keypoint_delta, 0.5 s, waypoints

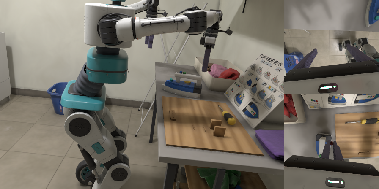R 351 281 1174, 1 100 -1, -24 0 -97, 14. L 64 240 1529, 0 100 0, 13 0 -99, 128. Base. Camera 451, 4 36 93, 100 -10 0

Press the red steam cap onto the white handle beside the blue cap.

R402501565494500488501500514 L500500500 B500500500
